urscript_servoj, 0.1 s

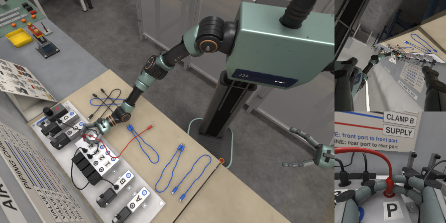R joints -12 42 51 68 37 73, 417 -749 900, 77 -64 -3, -63 -77 14, 6, tips 0 -13 129, 12 10 130, -12 10 131. L joints -14 51 116 -62 86 27, 300 190 1063, -23 -91 -34, 93 -10 -36, 126, tips 0 75 145, 12 -74 147, -12 -74 147. Torso joints 804. Base. Camera 670 -267 1780, -50 -10 -86, -23 97 2
servoj([-0.2036, 0.7330, 0.8832, 1.1886, 0.6423, 1.2763]) # right
rq_move(242) # right
set_thumb([0.000, -0.013, 0.129]) # right
set_index([0.012, 0.010, 0.130]) # right
set_middle([-0.012, 0.010, 0.131]) # right
servoj([-0.2440, 0.8846, 2.0218, -1.0786, 1.4989, 0.4770]) # left
rq_move(0) # left
set_thumb([0.000, 0.075, 0.145]) # left
set_index([0.012, -0.074, 0.147]) # left
set_middle([-0.012, -0.074, 0.147]) # left
set_torso([0.804])
set_base([0.000, 0.000, 0.0000])

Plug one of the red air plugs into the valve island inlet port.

servoj([-0.1650, 0.7019, 0.8095, 1.1035, 0.6422, 1.3392]) # right
rq_move(255) # right
set_thumb([0.000, 0.005, 0.117]) # right
set_index([0.012, -0.006, 0.121]) # right
set_middle([-0.012, -0.007, 0.121]) # right
servoj([-0.2329, 0.8708, 2.0245, -1.0902, 1.5073, 0.4940]) # left
set_torso([0.803])
set_base([0.000, 0.000, 0.0002])
